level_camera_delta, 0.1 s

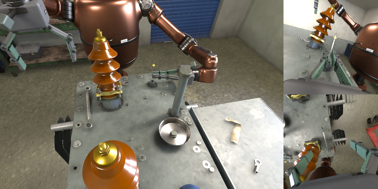R -292 306 418, 0 100 0, -95 0 -30, 138. L 75 523 625, -100 0 0, 0 1 100, 8. Camera 594, 0 73 68, 100 -1 0

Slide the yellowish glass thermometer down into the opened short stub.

R500500500 L500500501500500500532
